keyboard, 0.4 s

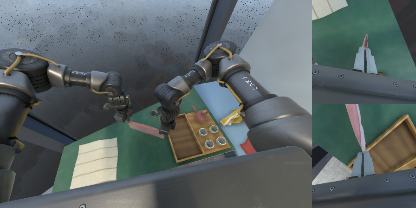R 53 572 241, 0 100 -1, 30 1 95, 2. L -174 571 312, 0 100 -1, 29 1 96, 3. Base. Camera 733, 0 79 61, 100 0 0

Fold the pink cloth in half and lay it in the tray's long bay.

R> a6 r7 w17 e15 x2 L> d21 r7 w72 e15
